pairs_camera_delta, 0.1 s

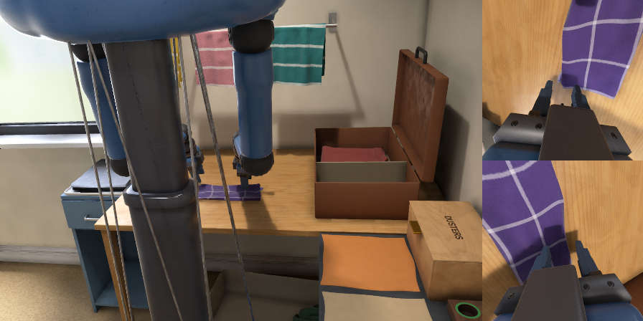R 22 85 1673, 7 73 68, 20 -68 71, 50. L -173 62 1701, 23 73 64, -19 68 -71, 40. Base. Camera 1516, -8 -92 -38

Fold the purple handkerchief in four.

R: position x=+0 y=-1 z=-1 | L: position x=-5 y=-15 z=-12 rotation rx=-0.1 ry=+0.0 rz=+0.0 | base forward=+0 left=+0 turn_left=+0.0
